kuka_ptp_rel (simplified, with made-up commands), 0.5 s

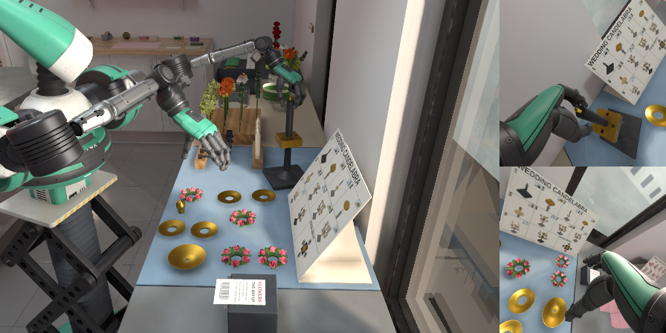R joints 114 20 -87 110 -106 93 -91, 427 49 294, 0 0 -100, 100 0 0, 96, tips 15 -12 123, 21 106 124, 4 106 125, -13 107 122, -28 104 102. L joints 113 80 -91 75 97 -70 -13, 521 532 299, 3 0 -100, -99 14 -3, 32, tips 15 -24 124, 24 -72 125, 6 -71 125, -10 -41 57, -22 -41 52. Torso joints 294. Base. Camera 835 -762 743, -30 84 -46, 94 34 1

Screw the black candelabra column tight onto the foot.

R: PTP_REL {A1 0.09, A2 -0.04, A3 0.07, A4 -0.04, A5 0.08, A6 0.07, A7 -0.03}
L: PTP_REL {A1 5.16, A2 -6.79, A3 -7.93, A4 9.73, A5 -32.81, A6 -18.63, A7 69.86}
L: GRIP(36.3)
L: SET_thumb({thumb_x -0.1, thumb_y 0.9, thumb_z 0.0})
L: SET_index({index_x 0.0, index_y 1.3, index_z 0.1})
L: SET_middle({middle_x 0.0, middle_y 1.0, middle_z 0.2})
L: SET_ring({ring_x 0.1, ring_y -0.5, ring_z 4.1})
L: SET_little({little_x 0.9, little_y 2.5, little_z 4.9})
